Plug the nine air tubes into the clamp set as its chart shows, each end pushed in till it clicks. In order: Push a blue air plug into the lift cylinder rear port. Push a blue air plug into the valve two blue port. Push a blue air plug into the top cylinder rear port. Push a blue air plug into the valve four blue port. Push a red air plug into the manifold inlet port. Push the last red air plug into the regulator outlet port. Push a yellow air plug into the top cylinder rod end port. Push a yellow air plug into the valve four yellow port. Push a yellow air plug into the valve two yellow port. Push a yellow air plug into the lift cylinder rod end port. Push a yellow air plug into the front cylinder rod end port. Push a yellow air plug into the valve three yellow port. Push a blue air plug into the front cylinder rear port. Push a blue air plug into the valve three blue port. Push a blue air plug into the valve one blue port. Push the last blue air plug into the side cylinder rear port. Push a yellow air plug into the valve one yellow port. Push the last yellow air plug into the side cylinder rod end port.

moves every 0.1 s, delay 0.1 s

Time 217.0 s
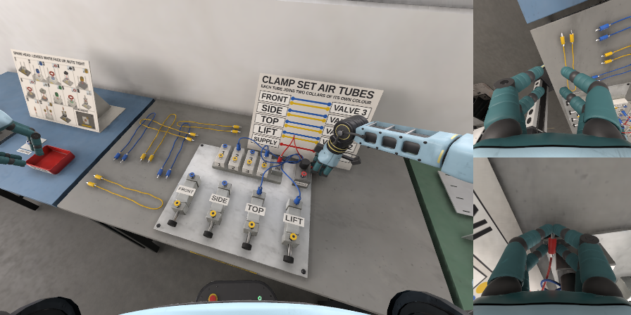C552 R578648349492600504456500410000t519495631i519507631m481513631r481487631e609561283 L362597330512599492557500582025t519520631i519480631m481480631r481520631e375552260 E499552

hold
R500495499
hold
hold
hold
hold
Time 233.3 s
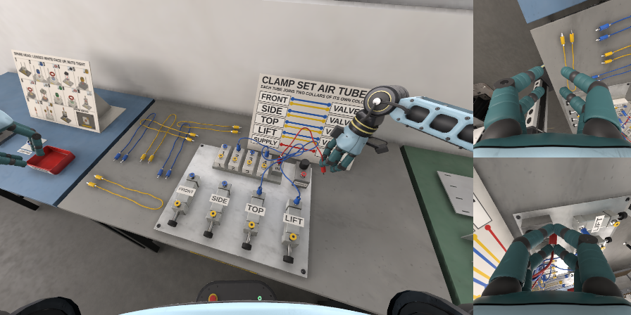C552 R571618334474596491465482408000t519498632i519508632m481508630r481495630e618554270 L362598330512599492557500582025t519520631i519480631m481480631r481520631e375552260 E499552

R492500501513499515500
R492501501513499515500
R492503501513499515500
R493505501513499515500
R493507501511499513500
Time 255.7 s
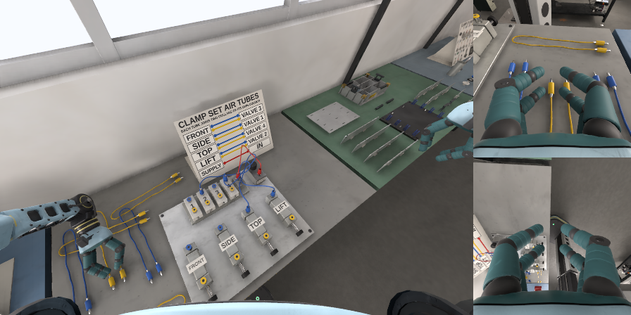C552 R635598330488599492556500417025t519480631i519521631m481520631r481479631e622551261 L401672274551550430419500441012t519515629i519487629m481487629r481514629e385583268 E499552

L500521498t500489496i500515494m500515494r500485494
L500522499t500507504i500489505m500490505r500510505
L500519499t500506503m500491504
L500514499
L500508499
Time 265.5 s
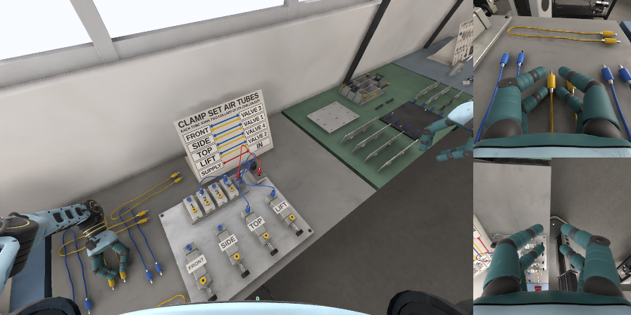C552 R635598330488599492556500417025t519480631i519521631m481520631r481479631e621551261 L401680274552548430420500441017t519517631i519484631m481485630r481515630e392592271 E499552

Lm500496501
Lr500504501
Lt500494500i500504500m500503501r500497501
hold
Lt500494499i500505500
Lt500494500i500505500m500506500r500495500
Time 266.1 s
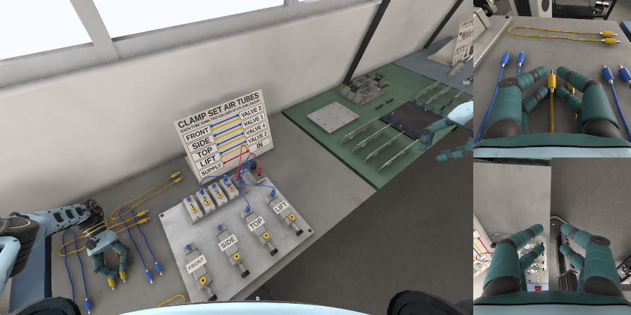C552 R635598330488599492556500417025t519480631i519521631m481520631r481479631e621551261 L401680274552548430420500441011t519513632i519486631m481485631r481515631e392592271 E499552

Lt500494499i500505500m500506499r500494499
Lt500495500i500505500m500507499
Lt500496500i500505500m500507499r500494499
Li500505500r500495500
Lm500506499r500495500
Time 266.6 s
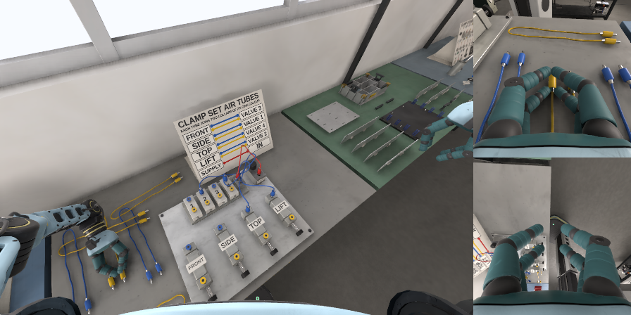C552 R635598330488599492556500417025t519480631i519521631m481520631r481479631e621551261 L401680274552548430420500441000t519506631i519492631m481489632r481510631e392592271 E499552

Lt500495499i500506499m500507499r500495500
Li500507499r500494500
Li500507499m500508499r500494499
L499502497t500495499m500503498r500493499
Lt500494498i500508496m500509496r500493497
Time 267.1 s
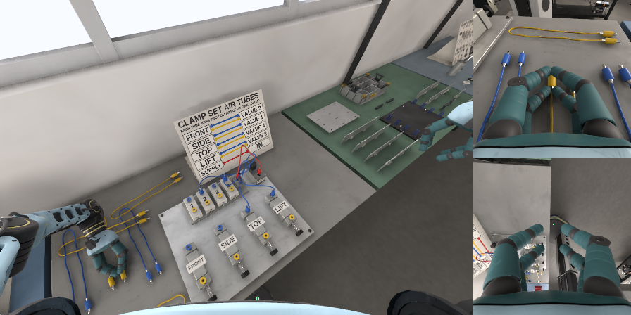C552 R635598330488599492556500417025t519480631i519521631m481520631r481479631e621551261 L401679274552548430420501440000t519505632i519493633m481490633r481507633e392592271 E499552

Lt500490495i500515492m500515493r500486493
Lt500485492i500522488m500523489r500481489
Lt500484491i500524486m500526487r500478487
hold
hold
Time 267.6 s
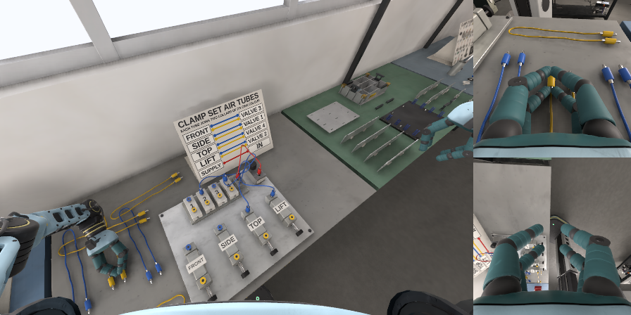C552 R635598330488599492556500417025t519480631i519521631m481520631r481479631e621551261 L401679274552548430420501440000t519503632i519493633m481490633r481506632e392592271 E499552

Lr500478488
hold
hold
hold
hold
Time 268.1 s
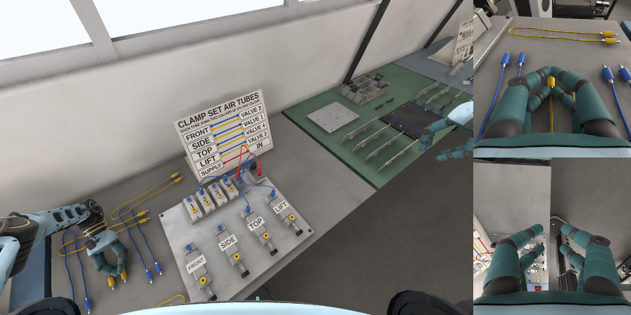C552 R635598330488599492556500417025t519480631i519521631m481520631r481479631e621551261 L401679274552548430420501440000t519503632i519493633m481490633r481506632e392592271 E499552

hold
hold
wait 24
L499498497
L500494497
L502489494
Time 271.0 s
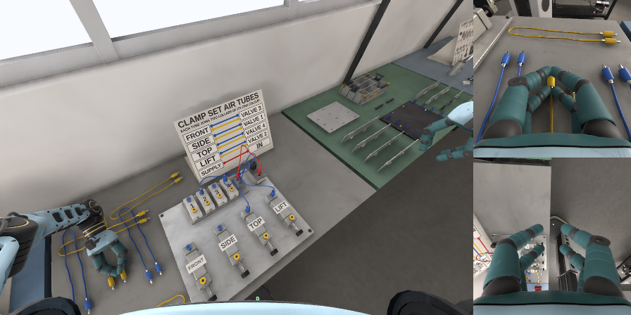C552 R635598330488599492556500417025t519480631i519521631m481520631r481479631e621551261 L401679274552548430420501441000t519503632i519493633m481490633r481506632e392592271 E499552

L506485490
L510484486
L512485484
L509489488
hold
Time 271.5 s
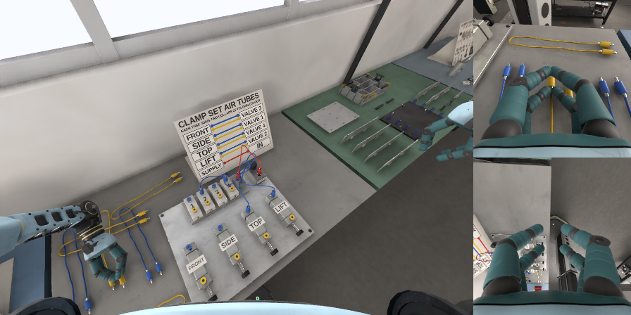C552 R635598330488599492556500417025t519480631i519521631m481520631r481479631e622551261 L405673269552549430419500441000t519503632i519493633m481490633r481506632e384583266 E499552

L501498497
hold
hold
L500500499
hold
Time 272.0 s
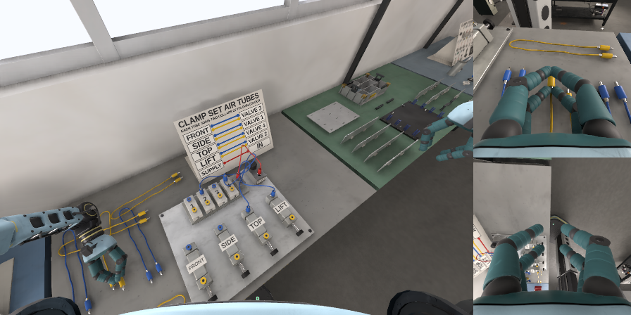C552 R635598330488599492556500417025t519480631i519521631m481520631r481479631e622551261 L405673268552548430420500441000t519503632i519493633m481490633r481506632e383582266 E499552

hold
hold
hold
hold
hold
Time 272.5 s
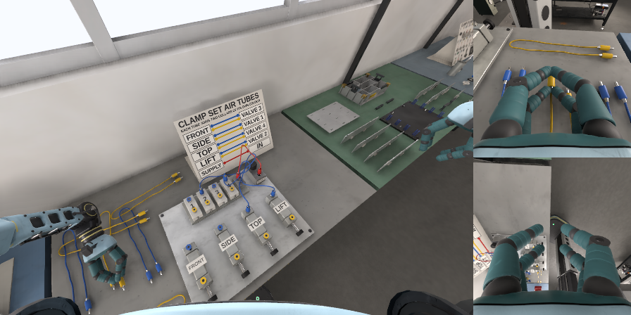C552 R635598330488599492556500417025t519480631i519521631m481520631r481479631e622551261 L405673268552548430420500441000t519503632i519493633m481490633r481506632e383582266 E499552

L503498495
L508496489
L518490478
L529483469
L539475464
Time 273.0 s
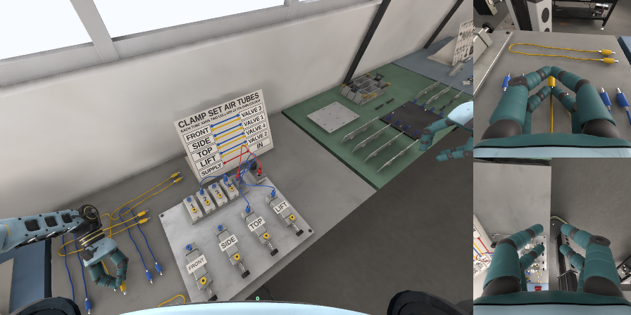C552 R635598330488599492556500417025t519480631i519521631m481520631r481479631e622551260 L409671264552548430419500441000t519503632i519493633m481490633r481506632e381580264 E499552

L547470466502502499500
L551468473506506497500
L552468482512511494500
L548471490516515492500
L544475495518517491500
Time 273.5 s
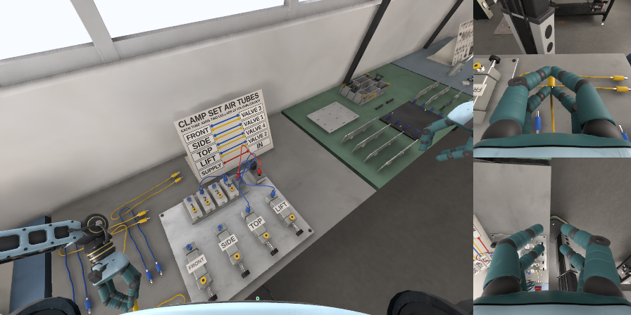C552 R635598330488599492556500417025t519480631i519521631m481520631r481479631e622551261 L428660253548553430415508448000t519503632i519493633m481491633r481506632e375570255 E499552

L540478499519518491500
L539480503519518491500
L539481506520518491500
L541483509520518492500
L542483511520519492500e508504524
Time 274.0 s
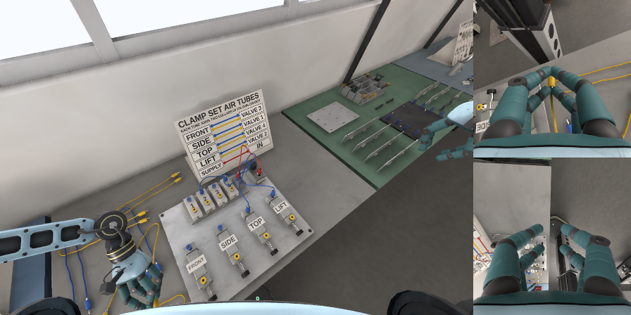C552 R635598330488599492556500417025t519480631i519521631m481520631r481479631e622551261 L445651254537566435407529477000t519503632i519493633m481491633r481506632e374568254 E499552

L543485513520519492500
L543485515520519491500
L544487517520518491500
L544488518520518491500t500488494i500520490m500519491r500483491
L544489519520518491500t500492496i500513494m500512494r500490495
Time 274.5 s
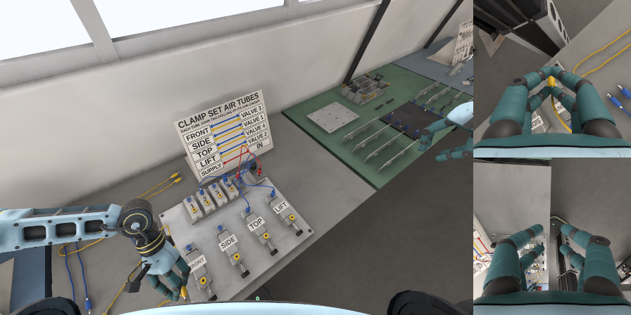C552 R635598330488599492556500417025t519480631i519521631m481520631r481479631e622551261 L465645261529581448411542516000t519503632i519493633m481492632r481505632e381572269 E499552

L544491521520518491500
L544492523520518491500e530506539
L543494523520518491500
L542495523520519491500
L541497523520519491500m500512495
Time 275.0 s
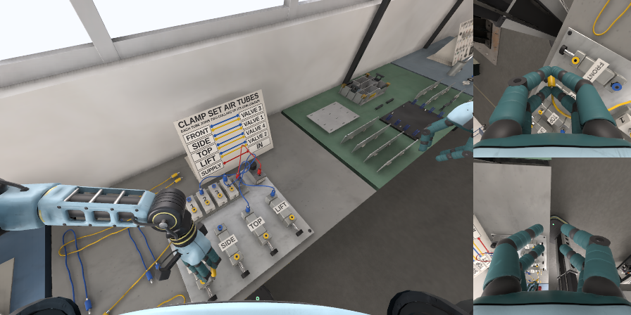C552 R635598330488599492556500417025t519480631i519521631m481520631r481479631e621551261 L481643269528589463424544548000t519504632i519493633m481492632r481505632e390575281 E499552

L540498524521519491500
L538499524521518491500
L537501523521518492500
L534502522521518492500
L532504522521518492500e526500515
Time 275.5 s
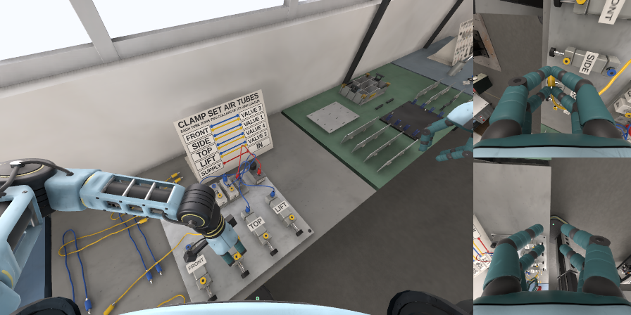C552 R635598330488599492556500417025t519480631i519521631m481520631r481479631e621551260 L500643280532593483448532579000t519504632i519493633m481492632r481505632e407577293 E499552

L530504521521519491500
L528506520520519491500
L526507519520519491500
L524509518520518492500
L523511517518515493500
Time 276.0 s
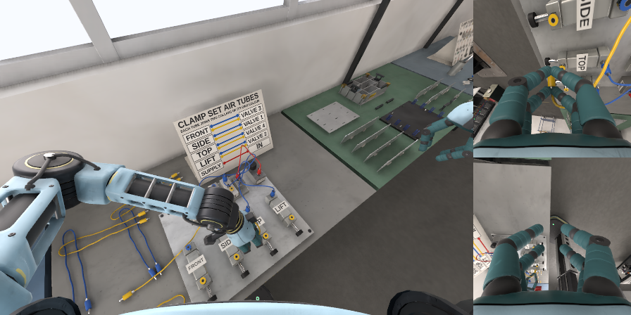C552 R635598330488599492556500417025t519480631i519521631m481520631r481479631e621551260 L513645289541591499476512596000t519504632i519493633m481492632r481505632e415578297 E499552

L522514516514512494500
L517517512509507496500
L511518508e512507501
L504513504
hold
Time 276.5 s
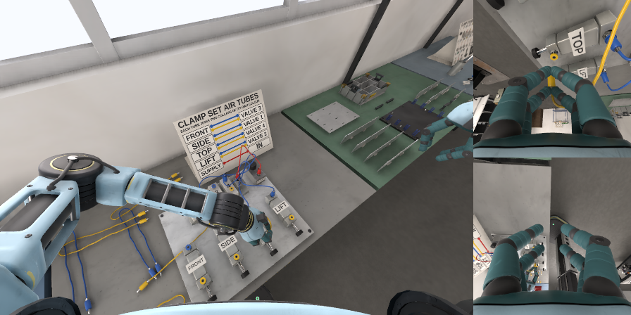C552 R635598330488599492556500417025t519480631i519521631m481520631r481479631e621551260 L520651294547588506487500599000t519504632i519493633m481492632r481505632e421581298 E499552

L498503500500500500500
hold
hold
hold
hold
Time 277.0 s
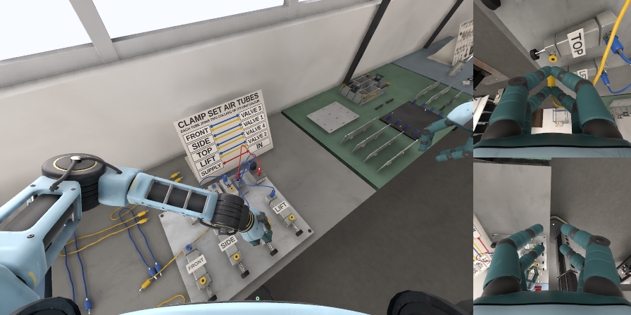C552 R635598330488599492556500417025t519480631i519521631m481520631r481479631e621551260 L520652294547588506487500599000t519504632i519493633m481492632r481505632e421581298 E499552

L499499499
hold
hold
hold
hold
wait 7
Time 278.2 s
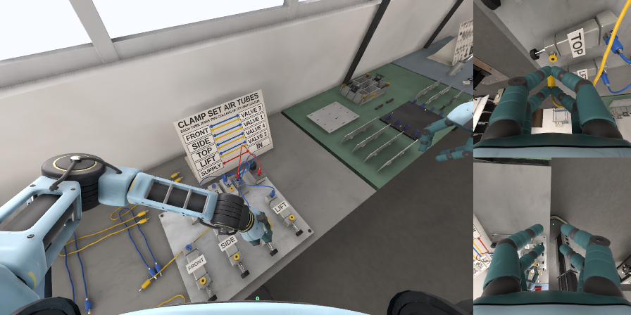C552 R635598330488599492556500417025t519480631i519521631m481520631r481479631e621551260 L520652294546588506487500599000t519504632i519493633m481492632r481505632e421581298 E499552

hold
hold
hold
hold
hold
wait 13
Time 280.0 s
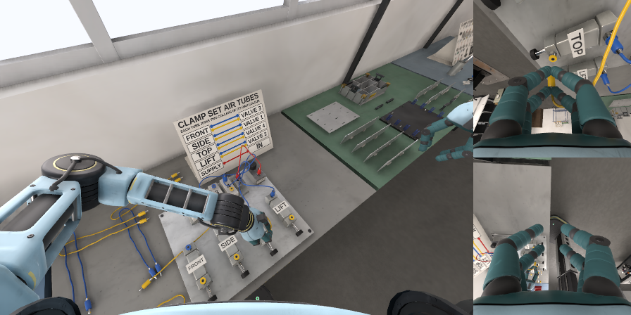C552 R635598330488599492556500417025t519480631i519521631m481520631r481479631e621551260 L520652294546588506487500599000t519504632i519493633m481492632r481505632e421581298 E499552

hold
hold
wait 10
L497506500502500501500
L496511500504500503500
L496515500
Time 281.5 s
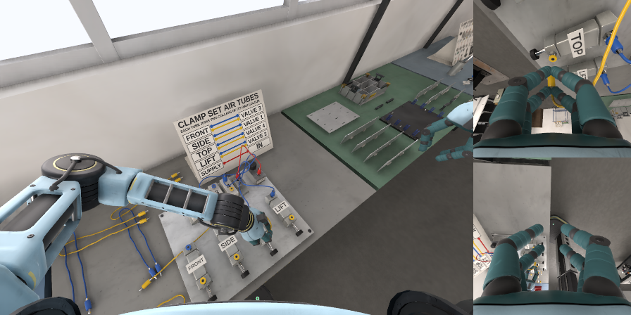C552 R635598330488599492556500417025t519480631i519521631m481520631r481479631e621551260 L520652295546588506487500599000t519504632i519493633m481492632r481505632e421581298 E499552

L497515500
L498513499
L498511499
L499509499
L499508499
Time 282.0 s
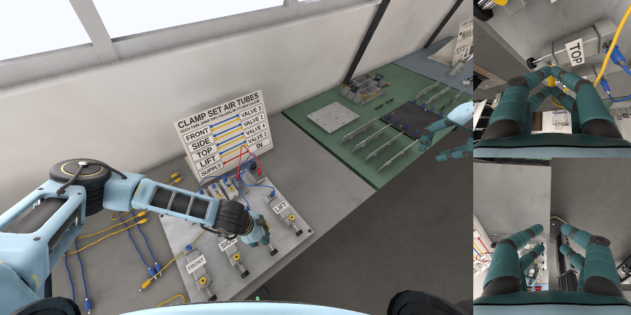C552 R635598330488599492556500417025t519480631i519521631m481520631r481479631e621551260 L519659295544589509487497599000t519504632i519493633m481492632r481505632e422585297 E499552

hold
hold
hold
Lm500512495
hold
hold
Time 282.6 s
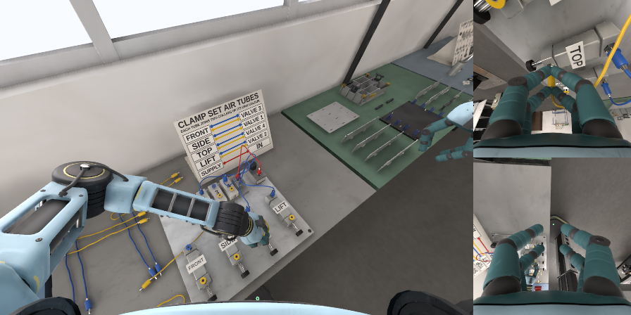C552 R635598330488599492556500417025t519480631i519521631m481520631r481479631e621551261 L519660295544589509487496599000t519504632i519493633m481492632r481506632e423585296 E499552

L499506499
L499512499
L499516499
L498517499e506506499
L499515499
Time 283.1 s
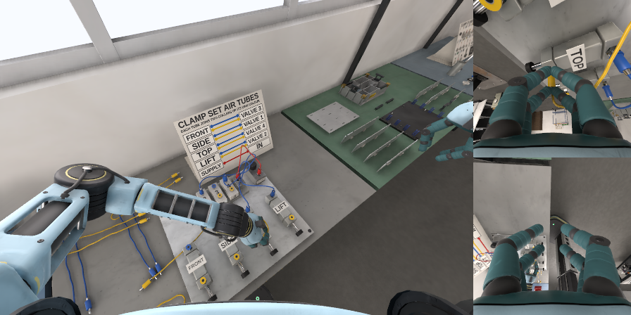C552 R635598330488599492556500417025t519480631i519521631m481520631r481479631e621551261 L519662295545589509487496599000t519504632i519493633m481492632r481506631e423587296 E499552

L498512499
L498506499r500489496
L498501499t500492496
L498500500t500497498i500508496m500506497r500494498
Lt500506499i500498498m500497499r500503499
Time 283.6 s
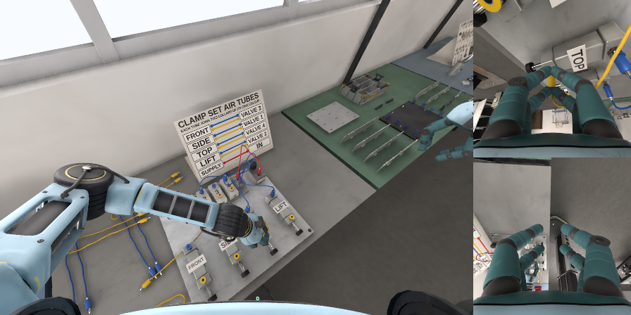C552 R635598330488599492556500417025t519480631i519521631m481520631r481479631e621551261 L519662295545589509487496599000t519504632i519493633m481493632r481506631e422586296 E499552

Lt500512499i500491498m500491499r500510500
Lt500511499i500490499m500491499r500512500
L499500499t500508500m500490500r500511500
Lm500495500r500505500
Lm500498500
